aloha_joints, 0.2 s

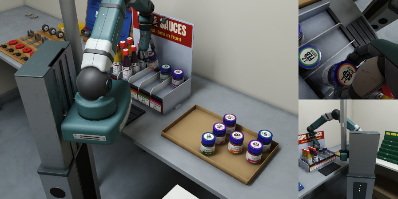R joints -82 45 78 69 -166, 164 557 201, 20 39 -90, -32 -84 -43, 47, tips 14 17 124, 24 80 125, 6 79 125. Torso joints 742. Base. Camera 390 -868 963, -14 80 -58, 99 15 -3
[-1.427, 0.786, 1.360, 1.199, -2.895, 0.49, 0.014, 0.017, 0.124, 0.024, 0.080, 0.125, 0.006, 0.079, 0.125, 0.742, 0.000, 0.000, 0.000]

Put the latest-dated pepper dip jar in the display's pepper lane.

[-1.427, 0.839, 1.310, 1.212, -2.848, 0.34, 0.017, 0.034, 0.121, 0.023, 0.070, 0.124, 0.006, 0.070, 0.124, 0.742, 0.000, 0.000, 0.000]
